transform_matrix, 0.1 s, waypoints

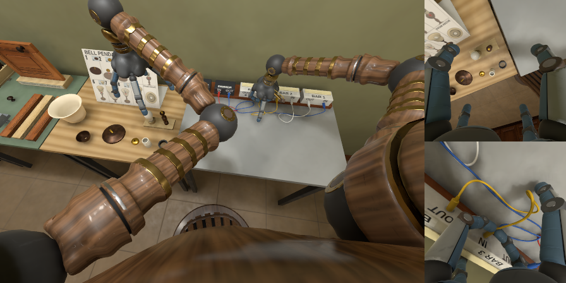R 714 -406 41, 16 -5 -99, 31 95 0, 1, tips 0 -10 163, 117 0 176, 0 11 163, -123 0 173. L 657 165 287, 0 0 -100, 0 -100 0, 195, tips 0 110 179, 110 0 179, 0 -110 179, -110 0 179. Base. Camera 103 -16 799, 47 -8 -88, -18 -98 0
right matrix: -0.936 0.315 0.159 0.714 0.311 0.949 -0.050 -0.406 -0.167 0.002 -0.986 0.041; gripper: 0.001; thumb: 0.000 -0.010 0.163; index: 0.117 0.000 0.176; middle: 0.000 0.011 0.163; ring: -0.123 0.000 0.173
left matrix: 1.000 0.000 -0.002 0.657 0.000 -1.000 0.002 0.165 -0.002 -0.002 -1.000 0.287; gripper: 0.195; thumb: 0.000 0.110 0.179; index: 0.110 0.000 0.179; middle: 0.000 -0.110 0.179; ring: -0.110 0.000 0.179
base: 0.000 0.000 0.000

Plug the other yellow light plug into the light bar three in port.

right matrix: -0.935 0.322 0.149 0.712 0.318 0.947 -0.050 -0.404 -0.157 0.000 -0.988 0.040; gripper: 0.019; thumb: 0.000 -0.019 0.163; index: 0.142 0.000 0.161; middle: 0.000 0.020 0.162; ring: -0.146 0.000 0.157
left matrix: 1.000 0.000 -0.001 0.657 0.000 -1.000 0.001 0.166 -0.001 -0.001 -1.000 0.287
